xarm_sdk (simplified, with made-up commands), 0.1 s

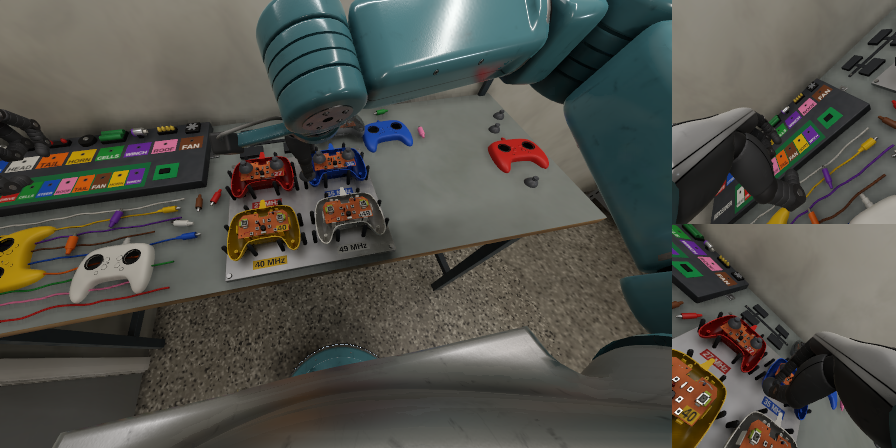R 484 -16 118, 0 0 -100, 100 0 0, 1, tips 15 34 125, 16 56 125, 6 45 67. L 528 390 141, 0 0 -100, -100 -1 0, 28, tips 16 -17 107, 16 -77 108, 6 -43 74. Base. Camera 199 -13 400, 50 -10 -86, -19 -98 0
right.set_servo_cartesian([484.5, -16.2, 118.1, 179.9, 0.2, 90.0])
right.set_gripper_position(13)
right.move_thumb(15.1, 33.7, 124.5)
right.move_index(16.1, 55.7, 125.5)
right.move_middle(6.4, 44.6, 66.7)
left.set_servo_cartesian([527.9, 390.3, 141.4, 179.9, 0.3, -89.7])
left.set_gripper_position(252)
left.move_thumb(16.2, -16.8, 106.6)
left.move_index(15.9, -77.1, 108.0)
left.move_middle(6.2, -43.4, 73.9)
base.move(0.0, 0.0, 0.0)

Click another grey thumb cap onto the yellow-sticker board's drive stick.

right.set_servo_cartesian([464.5, 33.5, 119.1, 180.0, 0.1, 90.0])
right.set_gripper_position(0)
right.move_thumb(15.9, 40.2, 122.5)
right.move_index(17.0, 49.7, 123.6)
right.move_middle(6.4, 44.5, 66.5)
left.set_servo_cartesian([527.7, 390.3, 141.7, 180.0, 0.2, -89.7])
left.set_gripper_position(251)
left.move_thumb(15.8, -16.5, 106.3)
left.move_index(15.6, -76.9, 107.9)
left.move_middle(6.2, -43.4, 74.0)
